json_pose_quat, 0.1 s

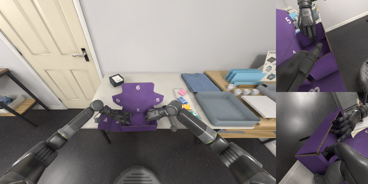R 444 -103 809, 35 -6 -93, -6 99 -9, 32, tips 15 23 125, 24 72 125, 6 68 125, -10 41 64, -21 39 57. L 409 116 794, -20 -18 -96, -19 97 -14, 0, tips 56 -104 74, 21 -84 125, 4 -94 125, -18 -143 99, -40 -121 88. Base. Head 0 41. Camera 88 0 1409, 73 0 -68, 0 -100 0
{"right": {"position": [0.444, -0.103, 0.809], "rotation": [0.178, -0.035, 0.983, -0.039], "gripper": 0.032, "thumb": [0.015, 0.023, 0.125], "index": [0.024, 0.072, 0.125], "middle": [0.006, 0.068, 0.125], "ring": [-0.010, 0.041, 0.064], "little": [-0.021, 0.039, 0.057]}, "left": {"position": [0.409, 0.116, 0.794], "rotation": [0.107, 0.090, -0.987, 0.080], "gripper": 0.000, "thumb": [0.056, -0.104, 0.074], "index": [0.021, -0.084, 0.125], "middle": [0.004, -0.094, 0.125], "ring": [-0.018, -0.143, 0.099], "little": [-0.040, -0.121, 0.088]}, "base": [0.000, 0.000, 0.000], "head": [0.001, 0.721]}

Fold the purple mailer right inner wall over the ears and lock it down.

{"right": {"position": [0.445, -0.106, 0.808], "rotation": [0.174, -0.033, 0.984, -0.027], "gripper": 0.030, "index": [0.024, 0.073, 0.126], "middle": [0.006, 0.063, 0.125], "ring": [-0.010, 0.040, 0.066], "little": [-0.021, 0.039, 0.059]}, "left": {"position": [0.408, 0.117, 0.790], "rotation": [0.114, 0.092, -0.986, 0.078], "thumb": [0.056, -0.104, 0.075], "ring": [-0.017, -0.143, 0.100]}}
